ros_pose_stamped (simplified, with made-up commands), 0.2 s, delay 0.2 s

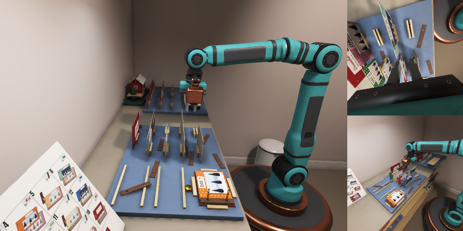R 64 -566 188, 1 0 -100, 9 100 0, 24. Base. Camera 969 -741 532, -92 10 -38, 9 99 5
pose: {position: {x: 0.0642, y: -0.5657, z: 0.1881}, orientation: {x: 0.046, y: 0.999, z: 0.001, w: 0.003}}
gripper: {position: 0.0237}
base: {forward: 0.0000, left: 0.0000, turn_left: 0.000}

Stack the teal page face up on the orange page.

pose: {position: {x: -0.0106, y: -0.5889, z: 0.1611}, orientation: {x: 0.046, y: 0.999, z: 0.000, w: -0.001}}
base: {forward: -0.0001, left: -0.0001, turn_left: 0.000}
